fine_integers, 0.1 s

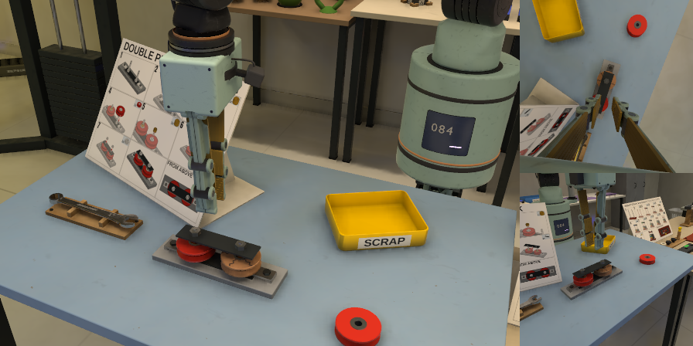R 913 -295 168, 0 0 -100, 99 17 0, 30. Camera 1529 75 635, -78 -36 -52, -42 91 0
91268,-29521,16824,-20239,-23996,12,2981

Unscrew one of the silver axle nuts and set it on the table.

91232,-29213,16524,-21467,-22903,11,2979
